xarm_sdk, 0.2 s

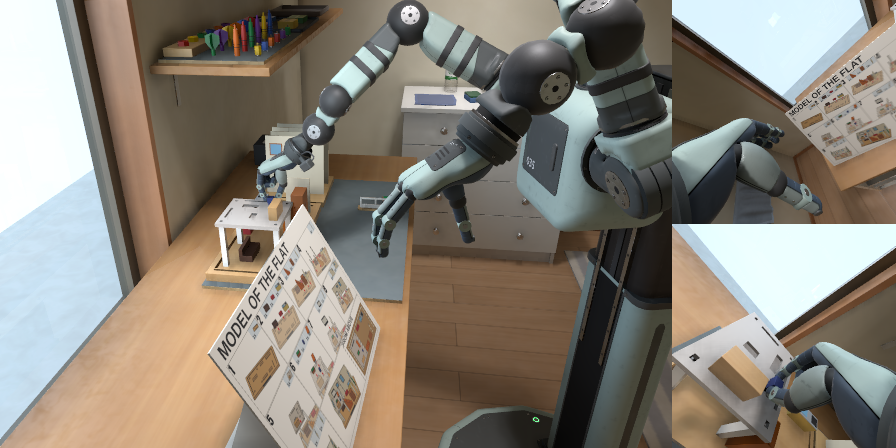R 623 -288 929, 10 -3 -99, 95 -28 10, 3, tips 13 28 104, 13 51 105, 5 37 55, -8 35 49. L 433 357 1160, 0 0 -100, -100 0 0, 81, tips 13 10 103, 18 -89 104, 3 -89 105, -11 -90 102. Base. Camera 582 888 1458, -8 -89 -46, -99 10 -1
right.set_servo_cartesian([622.5, -288.3, 929.1, 174.0, -0.1, 73.7])
right.set_gripper_position(36)
right.move_thumb(13.0, 27.9, 104.1)
right.move_index(13.2, 50.9, 105.1)
right.move_middle(5.5, 36.9, 54.8)
right.move_ring(-8.4, 34.8, 49.1)
left.set_servo_cartesian([433.4, 357.1, 1160.4, 179.9, 0.0, -90.0])
left.set_gripper_position(850)
left.move_thumb(12.6, 10.3, 103.3)
left.move_index(17.7, -89.0, 104.3)
left.move_middle(3.3, -89.5, 105.3)
left.move_ring(-10.5, -90.1, 102.1)
base.move(0.0, 0.0, 0.0)

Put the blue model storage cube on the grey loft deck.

right.set_servo_cartesian([623.5, -288.3, 926.2, 173.7, 0.2, 73.2])
right.set_gripper_position(0)
right.move_thumb(13.6, 32.5, 102.7)
right.move_index(13.9, 45.9, 103.7)
right.move_middle(5.4, 36.9, 54.7)
left.set_servo_cartesian([433.9, 357.3, 1160.0, 179.9, 0.0, -90.0])
base.move(0.0, 0.1, 0.0)
